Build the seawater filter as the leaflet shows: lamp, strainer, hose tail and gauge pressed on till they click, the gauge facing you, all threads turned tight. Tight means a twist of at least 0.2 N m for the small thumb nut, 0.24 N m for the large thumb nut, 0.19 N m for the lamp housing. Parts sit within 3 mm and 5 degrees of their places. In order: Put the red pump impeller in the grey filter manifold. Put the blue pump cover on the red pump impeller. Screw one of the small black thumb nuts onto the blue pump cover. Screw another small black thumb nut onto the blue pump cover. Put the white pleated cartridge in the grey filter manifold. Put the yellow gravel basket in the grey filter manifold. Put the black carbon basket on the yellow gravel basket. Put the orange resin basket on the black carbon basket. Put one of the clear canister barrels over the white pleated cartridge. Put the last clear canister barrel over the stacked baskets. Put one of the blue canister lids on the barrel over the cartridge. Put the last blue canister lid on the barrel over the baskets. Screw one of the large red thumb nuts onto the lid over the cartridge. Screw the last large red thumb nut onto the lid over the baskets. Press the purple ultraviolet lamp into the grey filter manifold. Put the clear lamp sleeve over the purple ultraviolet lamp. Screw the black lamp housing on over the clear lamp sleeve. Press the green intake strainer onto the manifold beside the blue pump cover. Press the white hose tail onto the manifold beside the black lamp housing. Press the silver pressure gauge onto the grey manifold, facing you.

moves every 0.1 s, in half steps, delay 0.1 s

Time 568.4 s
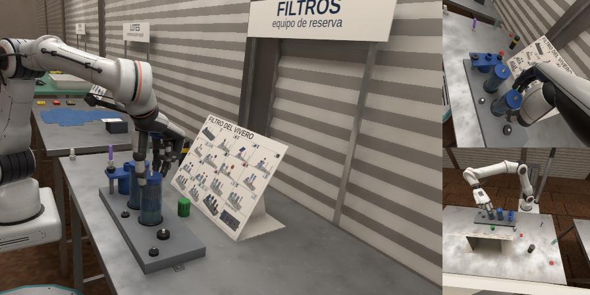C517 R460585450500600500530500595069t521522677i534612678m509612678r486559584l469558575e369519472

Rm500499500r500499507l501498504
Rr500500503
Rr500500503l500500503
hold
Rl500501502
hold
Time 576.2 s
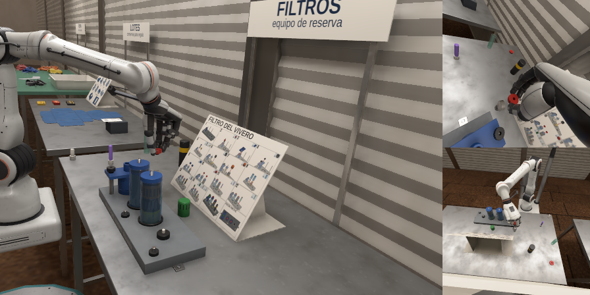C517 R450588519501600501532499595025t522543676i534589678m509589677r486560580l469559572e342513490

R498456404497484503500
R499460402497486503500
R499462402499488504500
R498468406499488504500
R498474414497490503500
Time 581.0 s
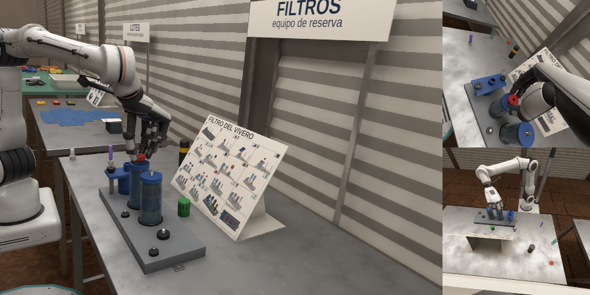C517 R448579473498600501539500592032t521537677i534590678m509590677r486560580l469559572e350513485

R484500527t501501499i500506500m500506500r500499502l500499502
R483500531i500506500r500496504
R488498536r500498508l501497507
R500498537t501509499m500502501l501498505
R511498534t500510498r500500505l502497505
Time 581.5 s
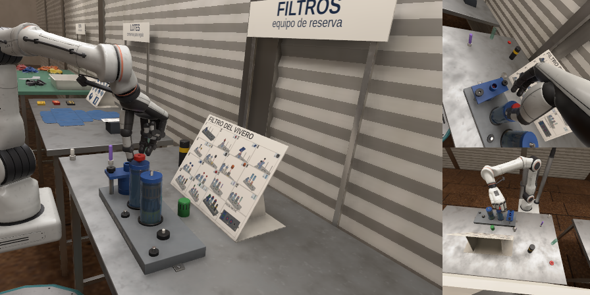C517 R445579480500600499539501592046t523529677i534597678m509596677r486557586l469557577e343513489

R525498530t498511498r500500503l501498504
R534498518t496508499r500500503
R537500502t494504500r500500503l500500503
R535500487t494500500r500500503
R527500477t496497500r500500503l500501502
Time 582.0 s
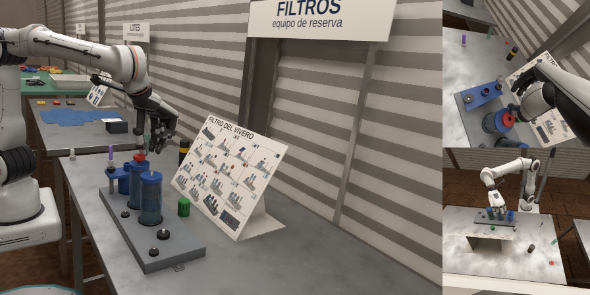C517 R452579484500600500539501592034t522542675i534597678m509597678r486557592l470555583e347513488

R518500468t497495501
R502500465t499494501
R488500468t501493502
R478498475t502492502
R473498484t503494501
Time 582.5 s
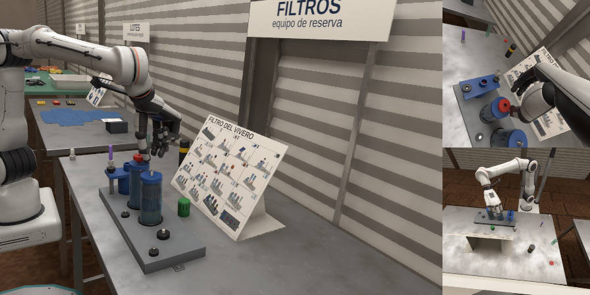C517 R454579476500600500538500592038t517538676i534597678m509597678r486557594l470555584e352513485

R468498495t505495501
R468500503t506498500
R471498513t507501500
R476498520t507504500
R480498527t506506500
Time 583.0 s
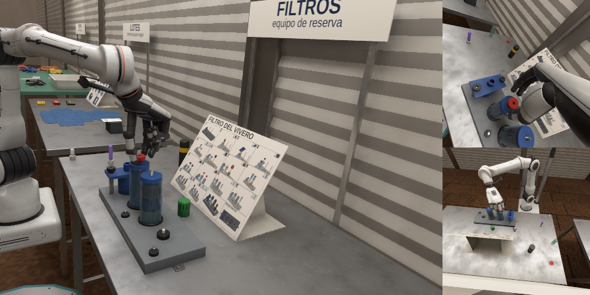C517 R447579475501600500539500592048t520528677i534597678m509597678r486557594l470555584e347513487

R487498532t504508499
R500498535t502509499
R511498534t500509498
R523498529t498508498
R532500520t496506499
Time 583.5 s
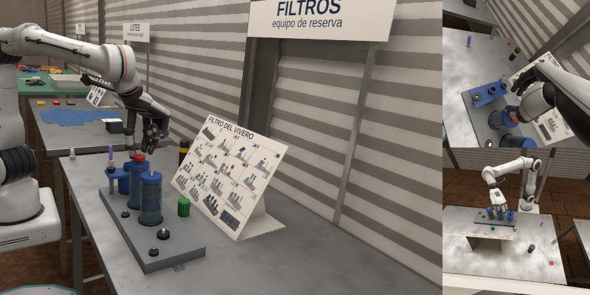C517 R446579483500600500539500592041t527535677i534597678m509597678r486557594l470555584e343513489

R537502502t494503500
R535500487t495500500
R527500477t495497500
R518500468t495494501
R502500463t497493501
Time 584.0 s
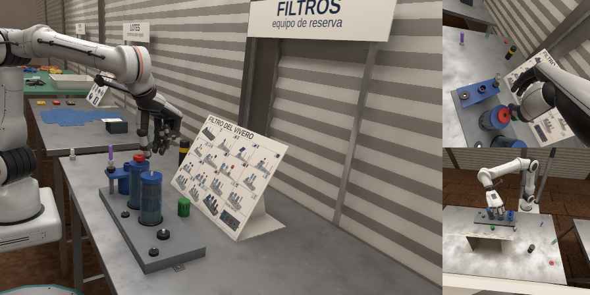C517 R455579482500600500539500592035t521541675i534597678m509597678r486557594l470555584e351513486

R489500466t499492502
R479500473t501491502
R472500482t503492502
R469500493t505494501
R468498503t506497500
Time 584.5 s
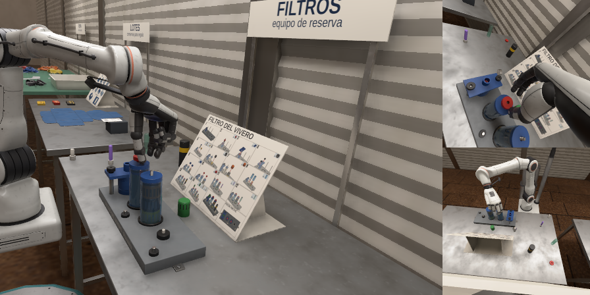C517 R452579474501600500538500592043t516533677i534597678m509597678r486557594l470555584e351513485

R471498513t507500500
R474498520t506503500
R480498526t505506499
R487498532t504508499
R498498535t502509499
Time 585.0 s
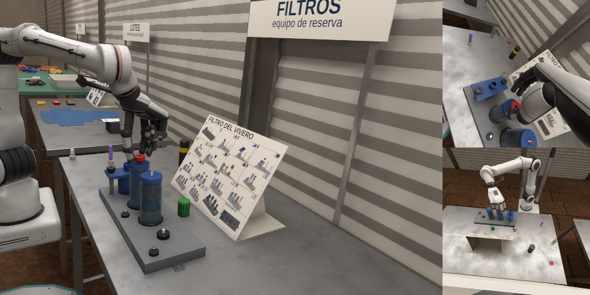C517 R445579478501600500539500592048t523528677i534597678m509597678r486557594l470555584e344513488

R511498534t500509499
R523500529t498509499
R532500520t496507499
R537500502t495505499
R537500488t494501499
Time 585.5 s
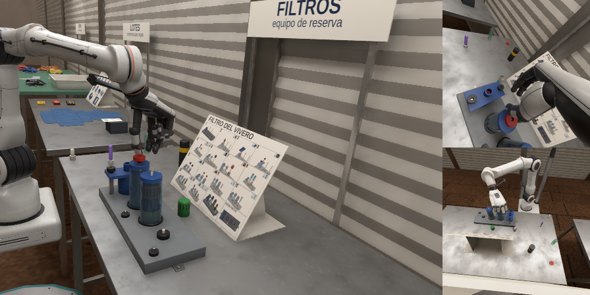C517 R450579485500600500539500592036t525540676i534597678m509597678r486557594l470555584e345513488

R527500477t496498500
R516500467t496495501
R502500465t498495501
R491500466t499493501
R479500473t501491502
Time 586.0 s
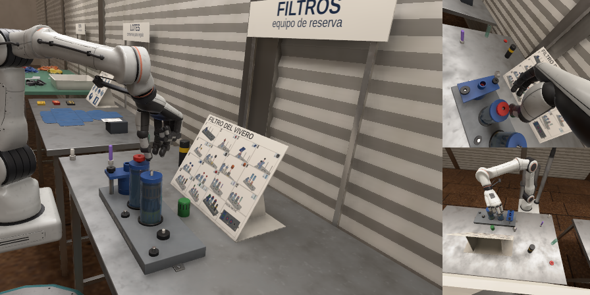C517 R455579478500600500538500592034t518542675i534597678m509597678r486557594l470555584e352513485

R472500482t502491502
R468498495t504492502
R468498503t506496501
R480500505t507499500
R491500504t507503500
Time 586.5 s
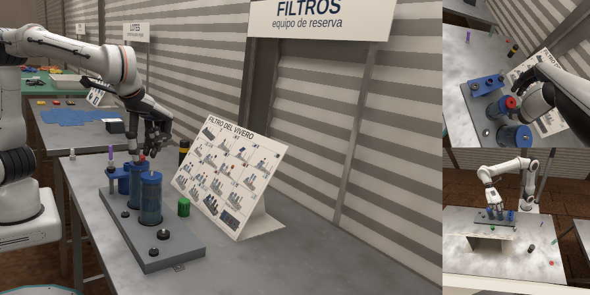C517 R449579474501600500538500592047t518529678i534597678m509597678r486557594l470555584e348513486

Rt506504499
Rt504506499
Rt503507499
R491498510t502507499
R482498518t502508499
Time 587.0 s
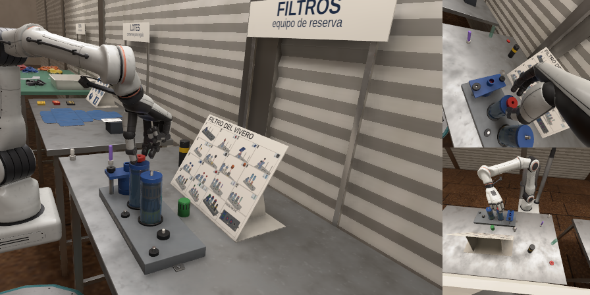C517 R448579474500600500538500592046t523530677i534597678m509597678r486557594l470555584e348513487

R480496526t502509499
R487496532t501510499
R498498535t500510499
R509498536t498510498
R520500531
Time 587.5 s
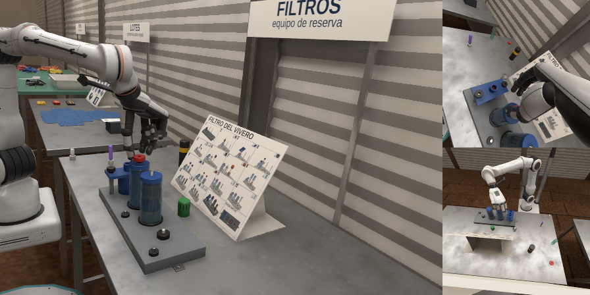C517 R445579481500600500539500592041t526535677i534597678m509597678r486557594l470555584e343513489

R531498521t496505499
R536500504t495501500
R536500491t496499500
R527500479t499496501
R519500470t499494501
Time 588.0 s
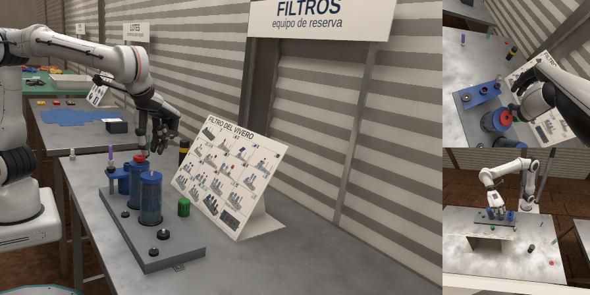C517 R454579483500600500538500592034t521541675i534597678m509597678r486557594l470555584e349513487

R505500466t500493501
R491500466t500491502
R479498471t501490502
R471500479t502490502
R467500491t505493501
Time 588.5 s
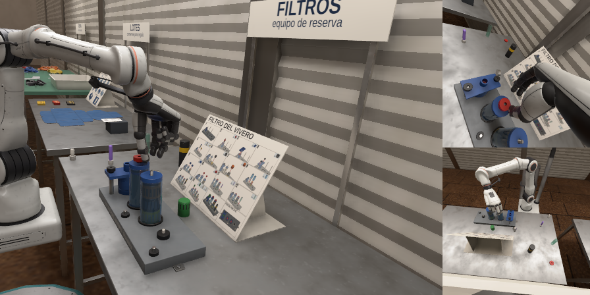C517 R454579475501600500538500592040t517536677i534597678m509597678r486557594l470555584e352513485

R466498501
R470498510t506500500
R474498518t505503500
R478500525t505505500
R485498531t504507499
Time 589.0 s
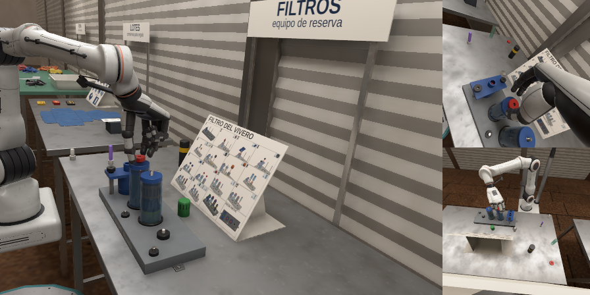C517 R446579476501600500539500592048t522528678i534597678m509597678r486557594l470555584e346513487

R496498534t502509499
R507498535t500510498
R520500531t498510498
R531498523t496509499
R536500506t495505499
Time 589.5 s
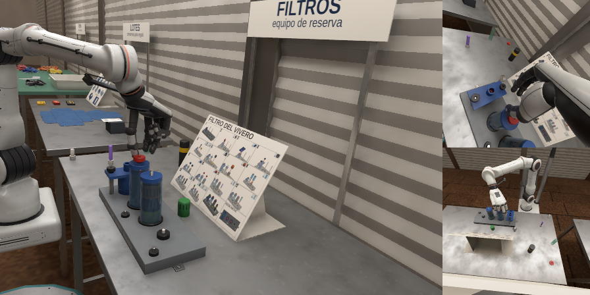C517 R448579484500600500539500592039t527537676i534597678m509597678r486557594l470555584e343513489

R538500492t493502500
R529500479t498497500
R517500470t499495501
R504500466t500494501
R491500464t500492502
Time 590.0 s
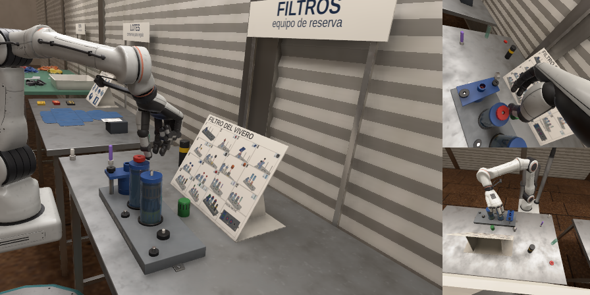C517 R455579480500600500538500592034t521542675i534597678m509597678r486557594l470555584e352513486

R479498471t501491502
R473500480t503490502
R467500491t505491501
R466500501t507495501
R470500510t507499500
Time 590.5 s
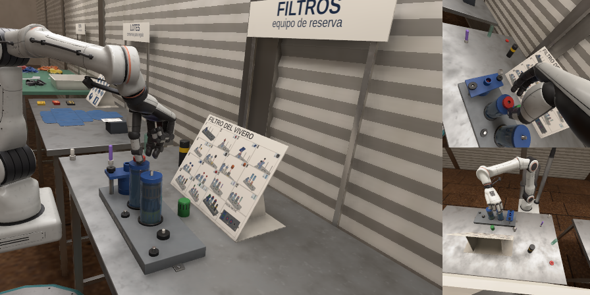C517 R450579474501600500538500592046t518530677i534597678m509597678r486557594l470555584e350513486

R472498517t506503500
R478498525t504506500
R485498531t502508499
R497498532t500507499
R509500534t499508499
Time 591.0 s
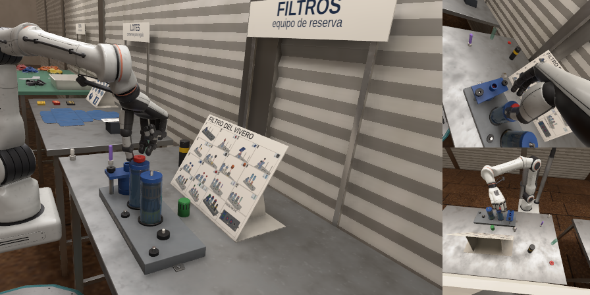C517 R445579480500600500539500592046t525530678i534597678m509597678r486557594l470555584e343513489

R521500529t497508499
R530500519t497504499
R536500504t495502499
R536500490t494500500
R529500477t496498500
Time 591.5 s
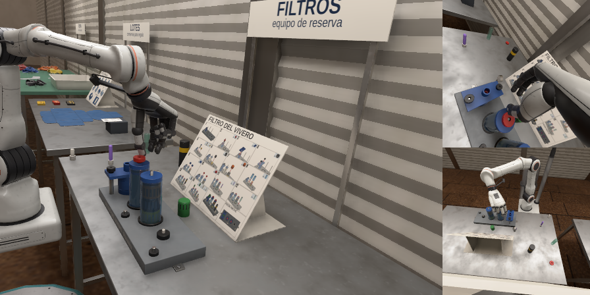C517 R452579484500600500539500592036t523540676i534597678m509597678r486557594l470555584e347513488

R520500468t497496501
R504500464t497494501
R491500464t498492501
R479498471t500491501
R471500477t502491501
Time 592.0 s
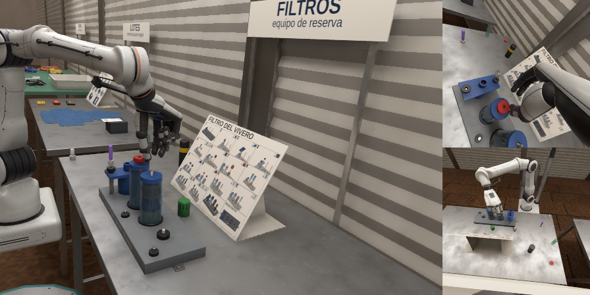C517 R455579477500600500538500592036t518540676i534597678m509597678r486557594l470555584e352513485

R464500479t504493502
R459502476499498502500t506495502
R470502483499488502500t506499501
R488500492500474500500t502503500
R498500499499462502500t500504499
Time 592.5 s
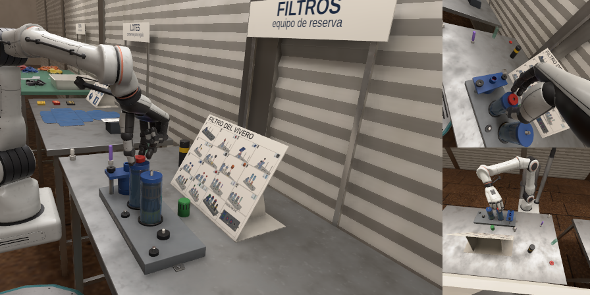C517 R447579471501600500532500595045t522531678i534597678m509597678r486557594l470555584e349513486

R502500501499458502500t499504499
R502500501499460502500
R499500502499464502500
R499500502499476502500
R499500502501490502500
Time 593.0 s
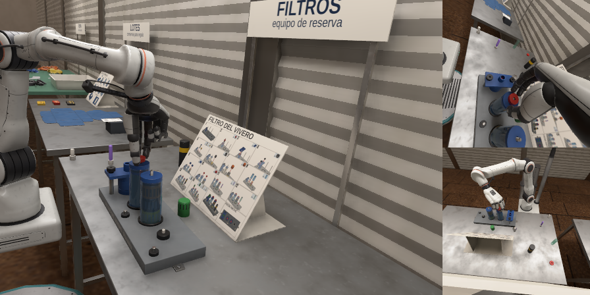C517 R447579471501600500498500600040t522535677i534597678m509597678r486557594l470555584e358515482

hold
hold
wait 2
Rt500504500i500496500m500495500
Rt500505500i500495500
Rm500494500
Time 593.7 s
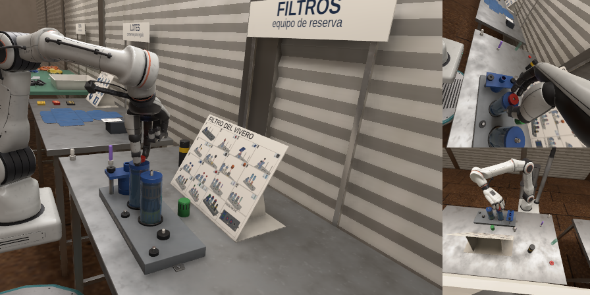C517 R447579471500600501496500600039t522536677i534597678m509596678r486557594l470555584e360515481

Rt500504500i500495500m500494500
Rt500504500i500495500m500494500
Rt500504500i500495500m500500499
Rt499500500i500499500m500498499
Rt500509498i499496499m500494498r500500498l500500499
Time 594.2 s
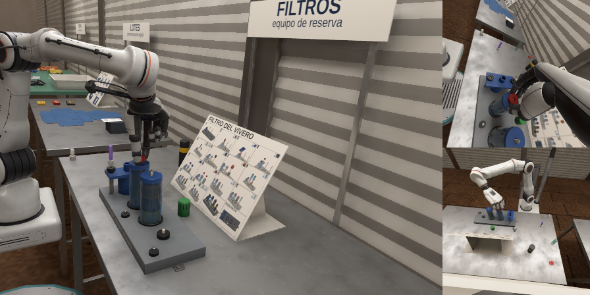C517 R447579471500600501496499600026t522542677i534590678m509590678r486557594l470555584e360515481

Rt501518495i498491497m500488496r500500496l501501496
Rt502522493i498489496m499487495r500500496
Rt502519494i498490497r500500496l501501496
Rr500500496l501501497
Rm500489496r500500496l501501497
Rr500501496l500501497
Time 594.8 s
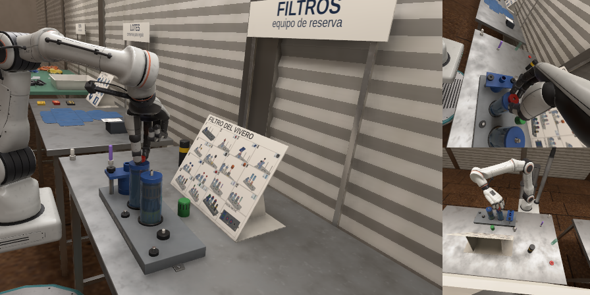C517 R447579471500600501496499600023t522545676i534589678m508588678r486557588l470557579e360515481

Rr500501496l500501497
R500498500498506499500r499501496l500501497
R498498499498520499500r499501496l500501497
R498498499500532500500t501519494i498489497
R498498499500538500500r500502498l500501498
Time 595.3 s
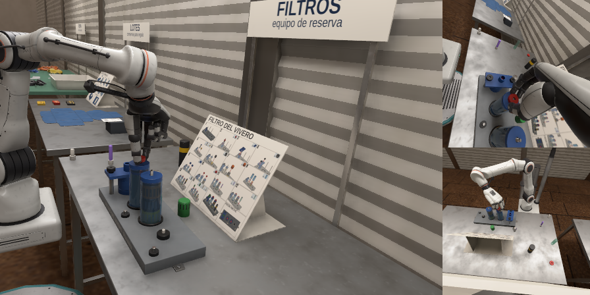C517 R447579471500600500502500600023t522545676i534589678m508588678r486558582l470558574e358515482

R498498499500540500500t502522493i498488496m500487495r500502498
R498498499499540498500t503525491i498486495m500486494
R498498499499540498500t504527491m500485494r499502499
R498498501499540498500
R498496501499540498500
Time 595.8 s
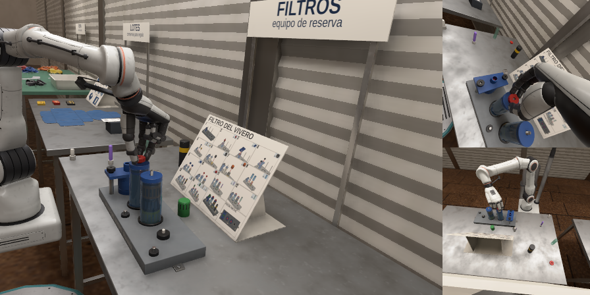C517 R447579471499600500538500593022t520545676i535588678m509588678r486560580l469560572e349513486

R498496501499540498500
R498498499499542498500
R498498499499540498500
R498496499498540499500
R498496499500540500500
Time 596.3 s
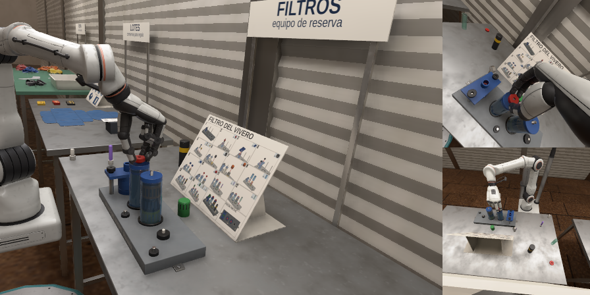C517 R447579472500600500569500572022t519545676i535588677m509589678r485561580l469560572e337513492

R500498500499540498500t507527491
R499498502499540498500
R498496501498540499500t509527491
R500496500498540499500
R500498500498540499500
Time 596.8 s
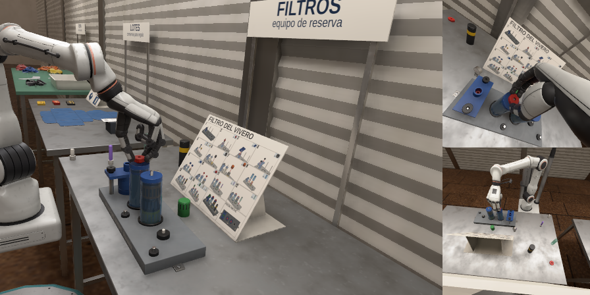C517 R446579472499600501591500542022t518545676i535588677m510589678r485561580l469560572e326514497

R498498499498540499500t511527491
R500498500498534499500
hold
Rt513527491i496487496m498484493
R500500500500500500500
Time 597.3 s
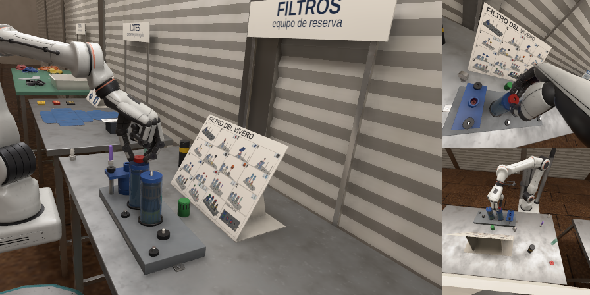C517 R447579472500600500599500515022t517545676i535587677m510589678r485561580l469560572e319516498

Rt514528490
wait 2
Rt515528491
Rt513524492i497489496m500487494
Rt506510498i499495499m500495498
Rt499500500i500501500m500501500
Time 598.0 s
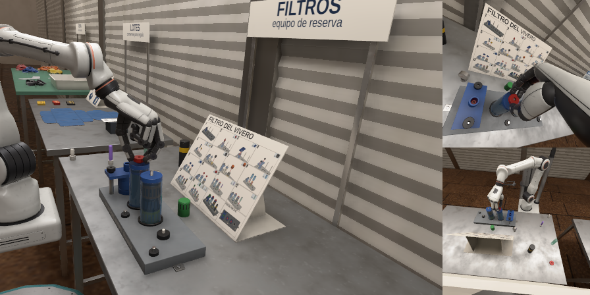C517 R447579472500600500599500516022t517545676i534588677m509588678r485561580l469560572e319516498

Rt500499500
Rt501499500i500502500m500502500
Rt501498500i500502500m500502500
Rt501496500i500504500m500505500r500500501l500500501
Rt503493500i499507500m500506500r500500504l500499502
Rt504495500i499505500r500499506l501497507
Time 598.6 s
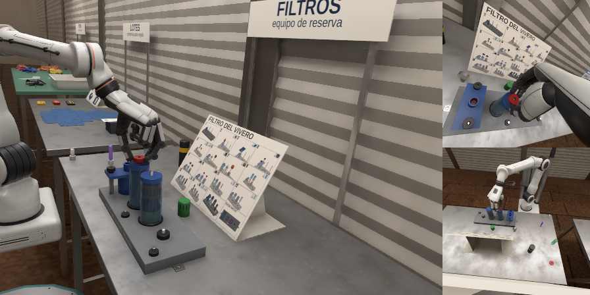C517 R447579472500600500599500515030t517541676i535592678m508592678r485561580l469560572e319516498

Ri499503500r500498505l501498505
Rr501495506l501498507
Rr501496506l501499506
hold
Rr500500503
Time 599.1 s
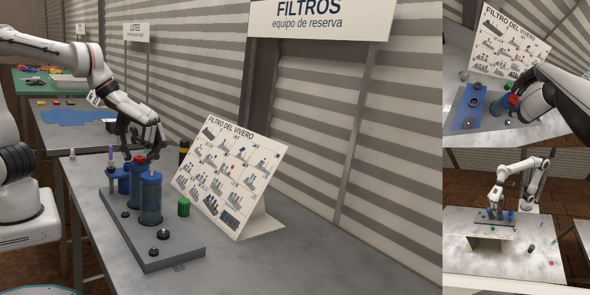C517 R447579472500600500599500515039t520536676i534597678m508597678r486556589l469556582e318516498

Rr499501502l500500501
R500498500
R504486509r500501502
R505472524t501498500i500503500m500502499
R512472551t501495500i500505500m500505499
R519484578m500505500
